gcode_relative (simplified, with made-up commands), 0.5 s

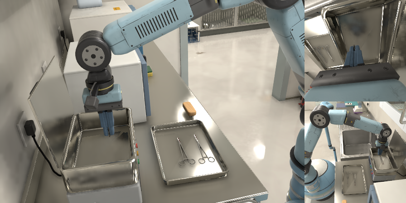R 187 687 206, 0 -1 -100, 8 100 -1, 4. Camera -457 665 623, 87 -14 -48, -20 -98 -7

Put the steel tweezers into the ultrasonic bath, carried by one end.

G91 G1 X-5.2 Y19.0 Z-65.1 A0.0 B0.0 C0.0 S0.5
